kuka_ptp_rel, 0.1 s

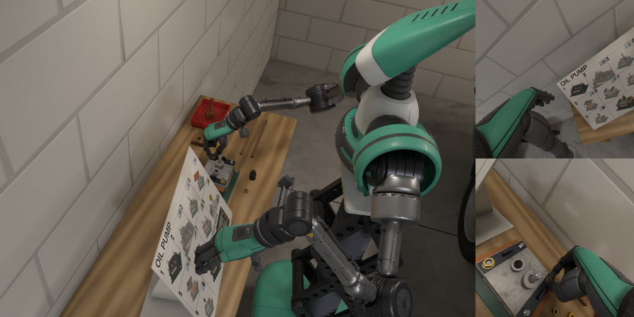R joints 20 36 -35 113 20 -75 36, 471 -147 86, 0 0 -100, 99 12 0, 0, tips 14 37 123, 18 54 124, 6 44 64, -10 41 57, -21 41 52. L joints 2 57 41 118 66 -101 4, 373 465 342, 0 0 -100, -100 0 0, 96, tips 15 12 123, 21 -106 124, 4 -106 125, -13 -107 122, -28 -104 102. Torso joints 370. Base. Camera 390 1023 1132, 0 -74 -67, -99 -9 11

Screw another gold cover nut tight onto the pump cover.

R: PTP_REL {A1 0.13, A2 0.66, A3 0.08, A4 -0.13, A5 1.63, A6 1.16, A7 -1.90}
R: SET_thumb({thumb_x -0.5, thumb_y -3.6, thumb_z 1.9})
R: SET_index({index_x -0.3, index_y 3.4, index_z 1.8})
